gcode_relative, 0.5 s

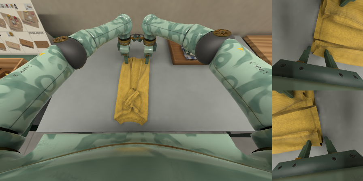R 631 -73 818, -2 -1 -100, 100 -7 -2, 45. L 638 62 816, -2 0 -100, -100 6 2, 45. Base. Head 0 63. Camera 165 0 1270, 45 0 -89, 0 -100 0

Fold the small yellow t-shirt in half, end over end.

T1 G91 G1 X-0.7 Y-0.1 Z-3.9
T2 G91 G1 X0.3 Y-0.4 Z-3.4 A0.0 B0.0 C0.0 S45.2
